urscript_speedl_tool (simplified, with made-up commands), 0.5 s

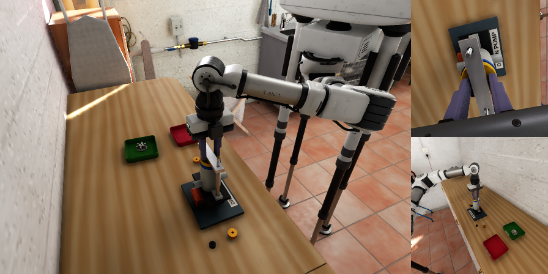R 3 442 523, 0 100 0, 92 0 39, 29. Base. Camera 1561, -1 60 80, 100 2 0

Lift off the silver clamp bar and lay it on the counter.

speedl(in_tool([0.000, 0.000, -0.040, 0.00, 0.00, 0.00]), a=5)
rq_move(255)
set_base([0.000, 0.000, 0.000])
